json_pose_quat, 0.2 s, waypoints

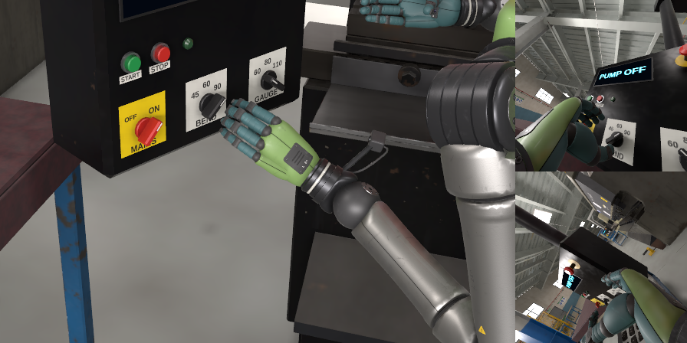R 403 -122 1190, -10 98 15, 99 10 -2, 96, tips 15 -12 123, 21 106 124, 4 106 125, -13 107 122, -28 104 102. L 457 186 1059, 100 -7 1, -4 -65 -76, 47, tips 15 -16 125, 21 -78 126, 4 -78 125, -12 -79 122, -27 -81 109. Camera -354 1070 1686, 57 -64 -52, -73 -68 4
{"right": {"position": [0.403, -0.122, 1.190], "rotation": [0.565, -0.444, -0.480, -0.503], "gripper": 0.096, "thumb": [0.015, -0.012, 0.123], "index": [0.021, 0.106, 0.124], "middle": [0.004, 0.106, 0.125], "ring": [-0.013, 0.107, 0.122], "little": [-0.028, 0.104, 0.102]}, "left": {"position": [0.457, 0.186, 1.059], "rotation": [0.275, -0.629, 0.318, -0.654], "gripper": 0.047, "thumb": [0.015, -0.016, 0.125], "index": [0.021, -0.078, 0.126], "middle": [0.004, -0.078, 0.125], "ring": [-0.012, -0.079, 0.122], "little": [-0.027, -0.081, 0.109]}}

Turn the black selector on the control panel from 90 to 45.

{"left": {"position": [0.457, 0.183, 1.058], "rotation": [0.281, -0.628, 0.318, -0.652], "gripper": 0.048, "thumb": [0.015, -0.015, 0.125], "little": [-0.027, -0.080, 0.109]}}
